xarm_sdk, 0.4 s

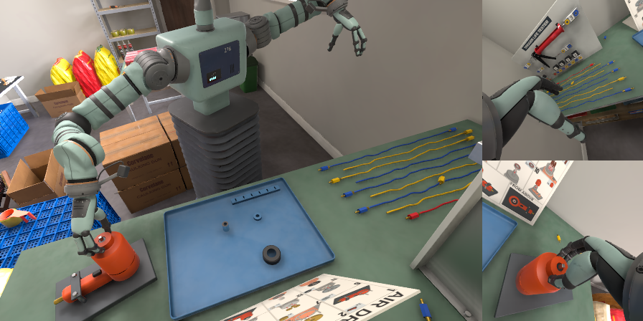R 379 -611 156, 0 1 -100, 70 -71 0, 33, tips 12 16 104, 21 61 105, 5 62 105. L 455 233 362, 0 0 -100, -100 0 0, 81, tips 13 10 103, 18 -89 104, 3 -90 105. Base. Camera 846 -544 609, -61 47 -64, 67 73 -10
right.set_servo_cartesian([379.5, -611.2, 155.7, -179.8, -0.2, 44.5])
right.set_gripper_position(348)
right.move_thumb(12.5, 16.2, 104.4)
right.move_index(20.5, 61.3, 105.4)
right.move_middle(5.3, 62.2, 105.4)
left.set_servo_cartesian([455.1, 233.0, 362.3, 179.9, 0.1, -89.9])
left.set_gripper_position(850)
left.move_thumb(12.7, 10.3, 103.3)
left.move_index(17.8, -89.1, 104.3)
left.move_middle(3.4, -89.5, 105.2)
base.move(0.0, 0.0, 0.0)

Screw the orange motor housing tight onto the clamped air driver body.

right.set_servo_cartesian([379.8, -610.9, 155.1, -179.8, -0.3, -0.4])
right.set_gripper_position(194)
right.move_thumb(14.7, 28.9, 102.2)
right.move_index(19.3, 53.8, 104.0)
right.move_middle(4.6, 55.2, 103.9)
left.set_servo_cartesian([455.1, 233.0, 362.3, 180.0, 0.1, -89.9])
